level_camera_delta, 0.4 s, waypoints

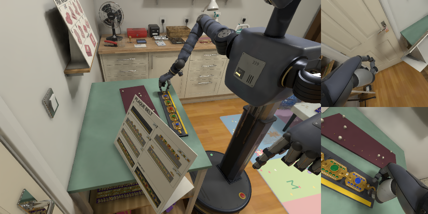R 46 669 1053, 0 100 0, -99 0 -17, 12, tips 15 28 124, 15 66 126, 6 44 73, -10 40 63, -21 39 59. L 274 305 207, 0 100 0, 93 0 37, 0, tips 33 -78 94, 28 -110 121, 5 -40 64, -10 -38 59, -22 -37 55. Base. Camera 718, 2 62 78, 100 -3 0

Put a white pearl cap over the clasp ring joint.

R498479514500500500500t500500500i500500500m500500501r500500502l500500500 L501500500t500500500i500501500m500500500r500500500l500500501 B500500500
